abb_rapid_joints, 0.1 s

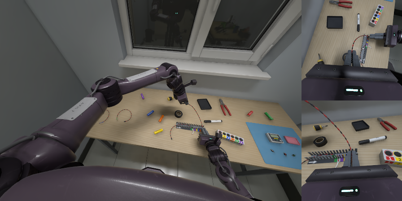R joints -29 36 -13 106 16 -12 -148, 471 -302 44, 90 1 -44, 1 -100 0, 3. L joints 76 2 -80 57 -61 0 -123, 574 -155 189, 8 -54 -84, -99 -14 -1, 3. Torso joints 804. Camera 131 10 710, 63 10 -77, 16 -99 0
T_ROB_R: MoveAbsJ [-29.3,36.3,-13.5,106.0,15.7,-12.3,-148.1], vmax, fine, tool0;
T_ROB_R: g_MoveTo 2.9;
T_ROB_L: MoveAbsJ [76.2,2.1,-80.4,56.9,-61.0,0.1,-122.8], vmax, fine, tool0;
T_ROB_L: g_MoveTo 3.0;
Set_torso [804.1];

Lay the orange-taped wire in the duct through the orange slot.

T_ROB_R: MoveAbsJ [-29.3,36.1,-13.7,106.0,15.8,-12.4,-148.3], vmax, fine, tool0;
T_ROB_R: g_MoveTo 3.6;
T_ROB_L: MoveAbsJ [76.1,2.4,-80.4,57.2,-61.1,0.1,-122.8], vmax, fine, tool0;
T_ROB_L: g_MoveTo 3.9;
